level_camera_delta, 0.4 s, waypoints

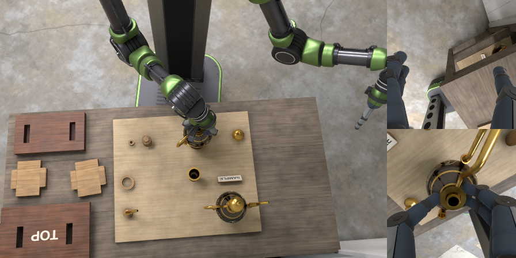R 52 1231 337, -6 100 -4, -92 -4 39, 34, tips 0 -25 145, 12 25 147, -12 27 147. L 649 1226 419, 11 99 -6, -49 0 -87, 126, tips 0 75 145, 12 -74 147, -12 -74 147. Base. Camera 1388, 3 96 27, 100 -3 0

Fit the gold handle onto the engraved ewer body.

R500499500501500501523t500486501i500514500m500513500 L500500500 B500500500
